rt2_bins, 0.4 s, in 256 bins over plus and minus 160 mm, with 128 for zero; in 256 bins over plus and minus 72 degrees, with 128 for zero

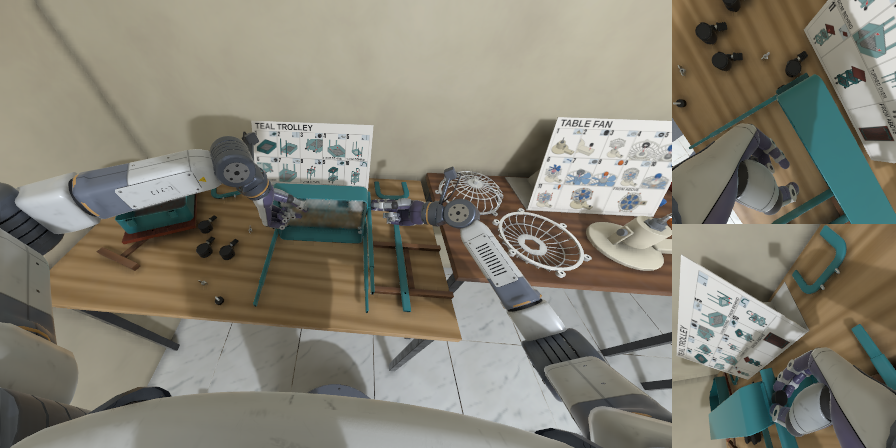R 603 -70 160, 0 100 -1, 71 0 -71, 14, tips 15 32 124, 24 60 125, 6 61 125, -10 43 56, -22 42 51. L 531 135 188, 23 -79 -57, -4 -60 80, 10, tips 15 -29 124, 15 -64 126, 6 -43 74, -10 -40 66, -21 -39 59. Base. Head 5 49. Camera 128 6 618, 65 5 -76, 8 -100 0

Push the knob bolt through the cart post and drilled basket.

0 128 128 128 128 128 128 254 128 128 128 128 128 128 128 128 128 128 128 128 128 128 128 124 169 115 154 122 131 236 128 128 128 128 128 128 128 128 128 128 128 128 128 128 128 128 128 128 128 128
